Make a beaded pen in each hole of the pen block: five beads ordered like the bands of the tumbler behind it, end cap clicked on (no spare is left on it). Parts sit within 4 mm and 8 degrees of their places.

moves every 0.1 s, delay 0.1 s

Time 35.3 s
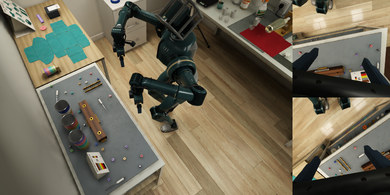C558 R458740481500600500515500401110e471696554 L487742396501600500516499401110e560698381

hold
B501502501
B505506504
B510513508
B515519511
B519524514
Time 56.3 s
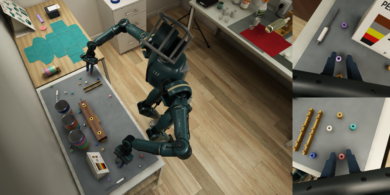C558 R382807512477587455411500545026e458741571 L456807324467587463426500567026e542732326

hold
L500501500
L501506499
L502512498
L501516498
L501515499
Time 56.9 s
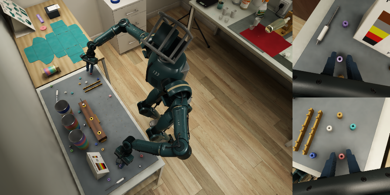C558 R382807512477587455411500545026e458741572 L457810324467587463426500567026e542733326

L501510500
L500505500
hold
hold
L500500500499500500474
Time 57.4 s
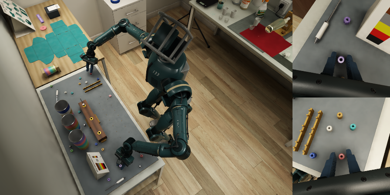C558 R382807512477587455411500545026e458741571 L457814324467587463426500567026e540734326

hold
hold
hold
hold
hold
L497494506
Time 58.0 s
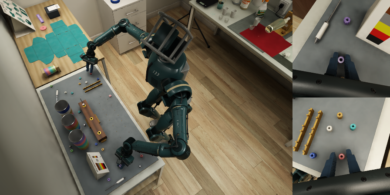C558 R382807512477587455411500545026e458741571 L457814324467586462426500567017e540734326

L492487514500501500500
L484482527500504500500
L477480538500506500500
L474480543501508500500
L473481545501509500500
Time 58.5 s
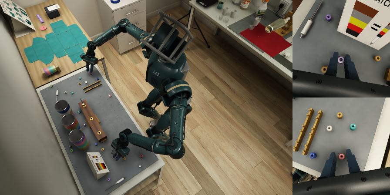C558 R382807512477587456411500545026e458741571 L449806337464586465430500572017e534732326

L473482545500509500500e464489509
L472483545500510500500e464487511
L472483545500511500500
L472484546500511500500
L472484546501512500500
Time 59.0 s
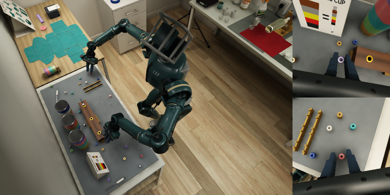C558 R382807512477587456411500545026e458741571 L433796362458586472445500584017e515727332

L473484546501512500500e467490520
Re499497499 L472484545500512500500e468488522
L472485545500512500500
L472486546501511500500
L472486546500511501500
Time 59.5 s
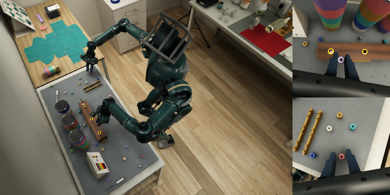C558 R382807512477587455411500545026e458740571 L416787391453587484467500594017e493721347

L471485546500511501500
L471485545501511500500e474493532
L471486544501510500500e475495534
L471486544500509501500e476499536
L471488543500508501500e478502537
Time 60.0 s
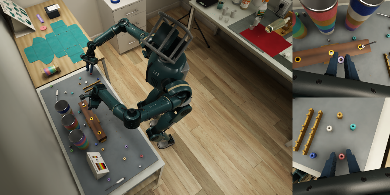C558 R382807512477587456411500545026e458740571 L402779413451587493485500599017e481719361

L471489539500508500500e481503537
L477493528500505500500e487501530
L485497516501503501500e491503519
L492499506
hold
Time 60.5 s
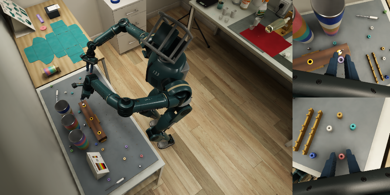C558 R382807512477587455411500545026e458740571 L390776429450587498495499600017e472721378

hold
hold
R500503500 L493501499
R501505499 L486502499
R501506499 L486503501
R501506500 L489503500
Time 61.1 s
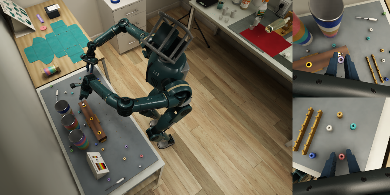C558 R383808512477587455411500545026e458740571 L386776429450587498495499600017e470723382

R501505500 L494505500
R501505500 L498508500
R500506500 L500511500
R500506500 L500514500
R500506499 L500519499
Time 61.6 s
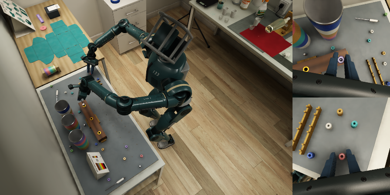C558 R383811512477587455411500545026e457741571 L383780429450586498495499600017e469726383

R500506499 L500522499
R500504500 L500523500
R501503500 L500523500
L500522499
R500501500 L500519500
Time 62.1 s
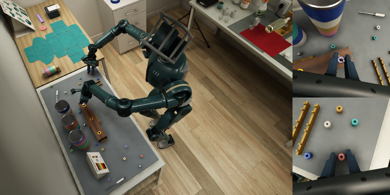C558 R383813512477587455411500545026e457742571 L383791429450587498495499600017e469731384

R500501500 L500512500
L500505500
hold
hold
R500500500500500499474 L500500500500500500510
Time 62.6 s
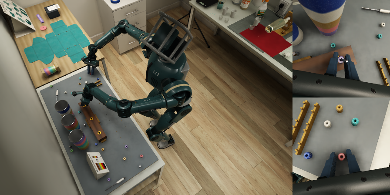C558 R383814512477587455411500545026e457742570 L383797429450586498495499600017e469734384

hold
hold
hold
hold
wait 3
R500493495 L508495499
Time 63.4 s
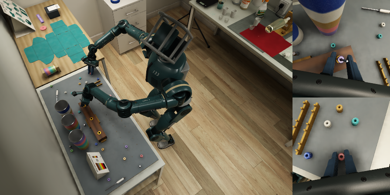C558 R383814511478587455411501545017e457742570 L383797429450586498495499600027e469734384

R501486487 L516490497
R503478474 L527484490499497500500
R504474463 L535480482499495499500
R504473457 L538482472500494499500
R504474454 L536487464500492500500e523482461
